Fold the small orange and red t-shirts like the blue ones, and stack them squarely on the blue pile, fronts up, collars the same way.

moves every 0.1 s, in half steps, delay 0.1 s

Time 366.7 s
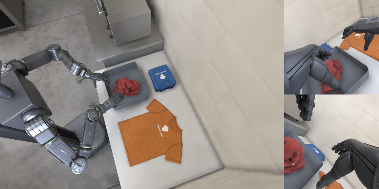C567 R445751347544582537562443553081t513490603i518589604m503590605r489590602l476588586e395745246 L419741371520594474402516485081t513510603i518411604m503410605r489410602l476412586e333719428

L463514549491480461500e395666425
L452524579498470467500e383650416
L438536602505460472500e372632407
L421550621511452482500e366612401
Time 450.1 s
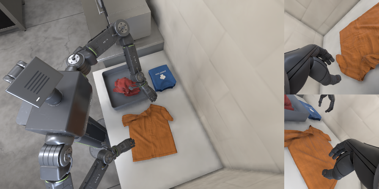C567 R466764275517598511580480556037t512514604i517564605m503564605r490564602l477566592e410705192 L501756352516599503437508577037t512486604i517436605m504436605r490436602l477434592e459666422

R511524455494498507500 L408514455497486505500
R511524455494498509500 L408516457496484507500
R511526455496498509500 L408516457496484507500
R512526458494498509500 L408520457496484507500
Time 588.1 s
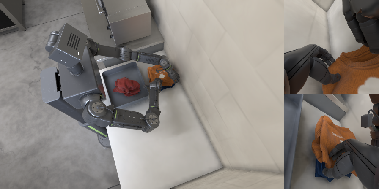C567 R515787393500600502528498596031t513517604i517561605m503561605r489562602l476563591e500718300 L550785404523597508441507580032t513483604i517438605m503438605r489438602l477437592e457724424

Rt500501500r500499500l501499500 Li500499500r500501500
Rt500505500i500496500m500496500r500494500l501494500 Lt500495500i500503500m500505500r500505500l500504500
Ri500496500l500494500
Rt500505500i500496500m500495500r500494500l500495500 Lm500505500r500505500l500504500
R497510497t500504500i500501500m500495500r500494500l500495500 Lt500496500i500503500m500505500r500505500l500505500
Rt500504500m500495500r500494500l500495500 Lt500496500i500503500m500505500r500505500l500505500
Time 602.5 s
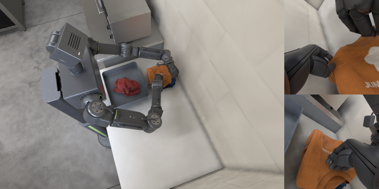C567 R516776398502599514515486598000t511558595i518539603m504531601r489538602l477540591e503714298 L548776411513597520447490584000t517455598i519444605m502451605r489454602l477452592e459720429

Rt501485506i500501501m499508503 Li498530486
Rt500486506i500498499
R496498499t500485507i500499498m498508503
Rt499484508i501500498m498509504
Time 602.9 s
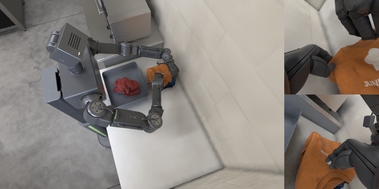C567 R516773398502599514515486598000t512554597i519543606m504533601r489542602l477544591e503713298 L548773411513597520447490584000t517455598i517444606m504451605r489454602l477452592e459719431

hold
Rt499486507i501502499m498507503
Rt498488505i501502500
Rt498490504
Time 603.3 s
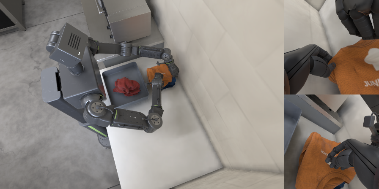C567 R516773398502599514515486598000t512549601i520541603m503537602r489542602l477544591e503713298 L548773411512597520447490584000t517455598i517444606m504451605r489454602l477452592e459719431

Rt498487504i501503501m499505502
Ri501503501
Rt498488504
Rt497491504i501501501m499504502
hold
hold
Rt497488504i501503501m500504502
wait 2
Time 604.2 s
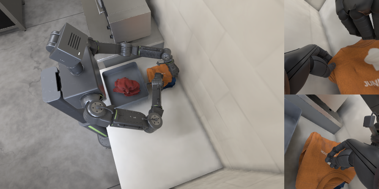C567 R516773398502599514515486598000t512548602i521542603m503538602r489542602l477544591e503713298 L548773411512597520447490584000t517455598i517444606m504451605r489454602l477452592e459719431

Rt496489503
Ri501502501
hold
hold
Rt496492502i501501500
Rt495492502
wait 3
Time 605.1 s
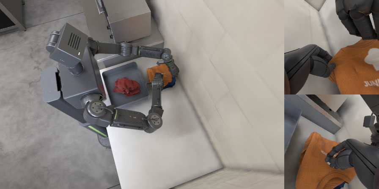C567 R516773398502599514515486598000t513547601i522542604m503538602r489542602l477544591e503713298 L548773411512597520447490584000t517455598i517444606m504451605r489454602l477452592e459719431

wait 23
Ri501502501
hold
hold
Ri501501501
hold
hold
R496498483506498499500t495491503i500502500m499505502r500502500l499501501
R494500464513494499500t495481504i501509501m498513503r500510501l498509502
R492502438523490497500t494468505i501521502m499524504r499521501l499519501
R490506423530486497500t495466504i501523501m499524503r500522500l500521500
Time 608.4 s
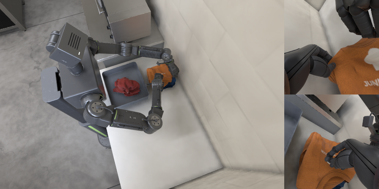C567 R516773396502598518514482597000t512541603i523547605m503543603r489548603l476549593e503713293 L548773411512597520447490584000t517455598i517444606m504451605r489454602l477452592e459719431

R490508423533484498500t498476500i499517499m501518500l501515499e504462427
R484510438533484498500t501488499i498508499m501510499r501508499l501509499e528420468
R493514445533490498500t502495499i497503500e546392507
R497522444535494498500m500502500
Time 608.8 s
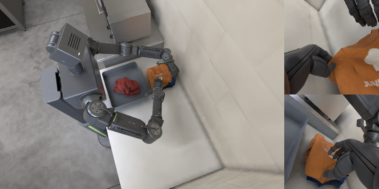C567 R514774386501594535504465594044t508511605i522568605m503567604r489567602l476568592e505705284 L548773410512597520447490584000t517455598i517444606m504451605r489454602l477452592e459719431

R500534442537494499500t502500500i498500500m500501501
R494544447541490500500i498500500
R490550458539488499500t502501500e487544511
R489548470533490500500i499500500e480556507
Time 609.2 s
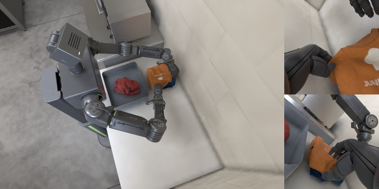C567 R514778379502586551502449586046t510510605i520568605m503568605r490568602l476570592e507699286 L548773411512597520447490584000t517455598i517444606m504451605r489454602l477452592e459719431

R490536483522492501500e480552505
R492522492514496501500e488534507
Rt501500500i499499500
hold
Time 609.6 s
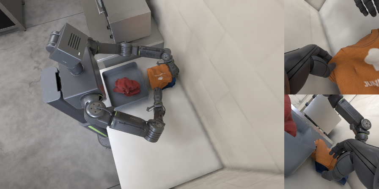C567 R513785375499577563498437577045t512511605i519568605m503568605r490568602l476570592e504707287 L548773411512597520447490584000t517455598i517444606m504451605r489454602l477452592e459719431

hold
hold
R497506503501496494500
R494514507504492491500e492520515
R491524512508486483500e488534524
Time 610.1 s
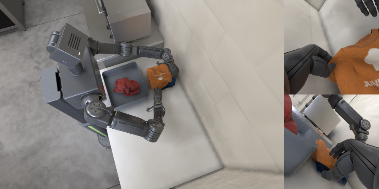C567 R513785375499576564498436576044t512511605i518568605m503568605r490568602l476570592e504708287 L548773411512597520447490584000t517455598i517444606m504451605r489454602l477452592e459719431

R487530518512480478500e485540535
R486530525512478474500e487542546
R485526529512476474500e484540548
R485516535511482480500e484536541
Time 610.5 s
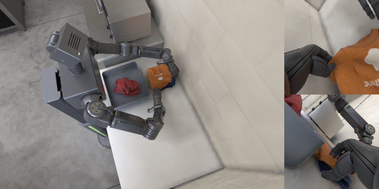C567 R512789378500573568485433572044t512511605i518568605m503568605r490568602l476570592e502713291 L548773411512597520447490584000t517455598i517444606m504451605r489454602l477452592e459719431

R486508540508488485500e487528536
R485502546504494493500e491520535
R487500546
R488498542
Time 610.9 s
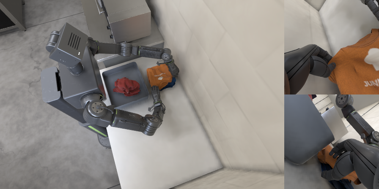C567 R510792384501569572473431567044t512511605i518568605m503568605r490568602l476570592e500718297 L548773411512597520447490584000t517455598i517444606m504451605r489454602l477452592e459719431

R492498533
R493498521
hold
R497498503
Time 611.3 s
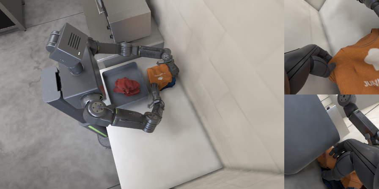C567 R509792390501570572472431567044t512511605i518568605m503568605r490568602l476570592e500719301 L548773411512597520447490584000t517455598i517444606m504451605r489454602l477452592e459719431

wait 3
Rr500499500
R499496504t500505500i500495500m500495500r500495500l500496500
R501494506
Rt500505500i500495500m500495500r500495500l500496500
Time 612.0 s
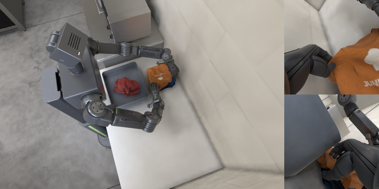C567 R509792390501570572472431567043t512512605i518566605m503567605r490567602l476569592e500719301 L548773411512597520447490584000t517455598i517444606m504451605r489454602l477452592e459719431

R501494504t500505500i500496500m500495500r500495500l500496500
Ri500496500m500495500r500495500l500496500
Rt500505500i500496500m500495500r500495500l501496500
Rt500505500i500496500m500495500r500495500l501495500
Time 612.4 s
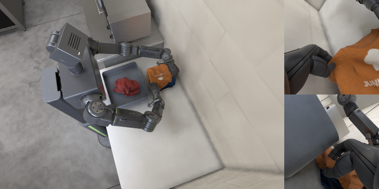C567 R509791391501570572472431567029t513518605i518560605m503560605r490559602l476562592e500719302 L548773411512597520447490584000t517455598i517444606m504451605r489454602l477452592e459719431

Rt500505500i500496500m500495500r500495500
Rt500505500i500496500m500495500r500495500l500495500
Rt500505500i500496500m500495500r500494500l500495500
Rt500506500i500496500m500494500r500494500l500495500
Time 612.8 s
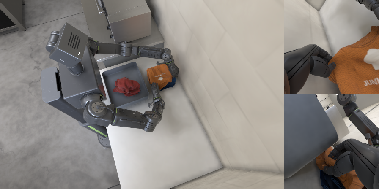C567 R509791391501570572472431567020t513523605i518555605m503555605r490555603l477558592e500719302 L548773411512597520447490584000t517455598i517444606m504451605r489454602l477452592e459719431

Rt500506499i500495500m500494499r500493499l500494500
Rt500506499i500495500m501493499r500492499l500494500
R499502498t500506500i500495500m501493499r500492499l500494500
Ri500494500m500493499r500498499l500494500
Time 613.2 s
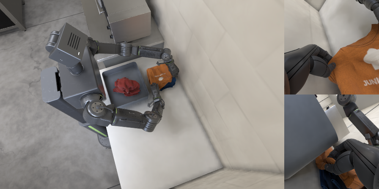C567 R509790391501569572472431567009t513529605i518550606m503551606r489551604l477550592e500718302 L547773411513597520447490584000t517455598i517444606m504451605r489454602l477452592e459719431

Rt500506500i500494500m500498499l500494500
Rt500508499i500492499l500494499
Rt500510499i500491498r501497499l500495499
Rt500505499
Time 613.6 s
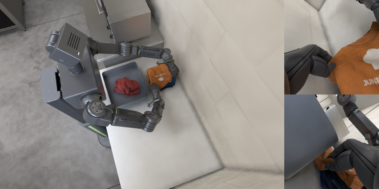C567 R509790391501569572472431567007t512530606i518548607m503552607r489552603l476543592e500719302 L547773411512597520447490584000t517455598i517444606m504451605r489454602l477452592e459719431

Rt503525490i498485494m500491496r501495498l501500500
Rt506544475i496474487m501484493r501492497l501499500
Rt510554461i496467481m501480491r501490496
Rr501491497
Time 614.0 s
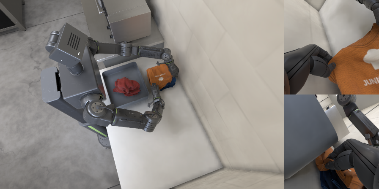C567 R509790391501569572472431567004t512533606i518547607m503551606r489552603l477541592e500719302 L547773411513597520447490584000t517455598i517444606m504451605r489454602l477452592e459719431

R499500498m500482491
R499490498
R498478500t509552461
R498460500
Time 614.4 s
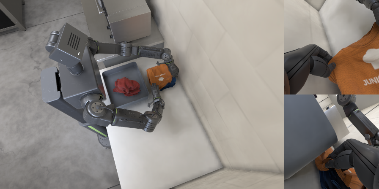C567 R509790391501569572472431567002t513533606i518547607m505549606r490550603l477540592e500718301 L547773411512597520447490584000t517455598i517444606m504451605r489454602l477452592e459719431

R500448500498502501500r500493497
R498444501491506504500
R499448504482512506500
R499454506475516508500
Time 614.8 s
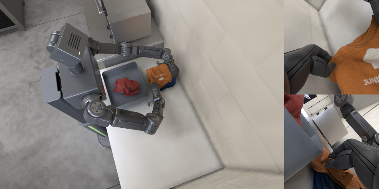C567 R509783391501571570474433569002t513533606i518547607m505549606r489547602l477540592e503712296 L548773411512597520447490584000t517455598i517444606m504451605r489454602l477452592e459719431

R500458508470520511500
R502464509468522513500
R503466513468522513500
R505470514466522512500
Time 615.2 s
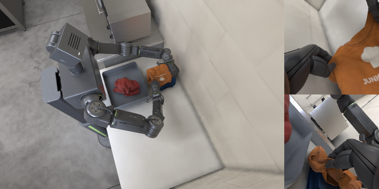C567 R510777392504581558486443581002t512533606i518547607m505548606r489547601l477540592e505707291 L548773411512597520447490584000t517455598i517444606m504451605r489454602l477452592e459719431

R504474516466522512500r501495498
R506478518466522512500
R506482518469522511500
R506488516473518510500e487530509
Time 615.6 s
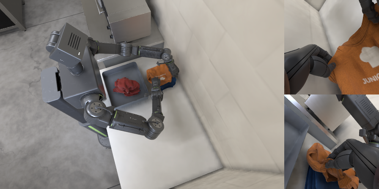C567 R511774394504590544497456590002t512533606i518546607m505548606r490547601l477540592e505708290 L548773411512597520447490584000t517455598i517444606m504451605r489454602l477452592e459719431

R505492512480514507500
R502496507
R501498504494506501500
hold
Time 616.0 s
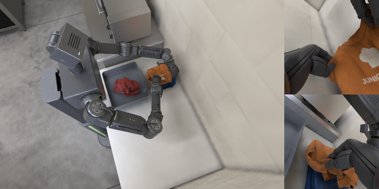C567 R512773396502595532507468594002t512532606i518546607m505548606r490547601l477540592e503712291 L548773411512597520447490584000t517455598i517444606m504451605r489454602l477452592e459719431

R498498500498502500500
hold
R496498499
hold
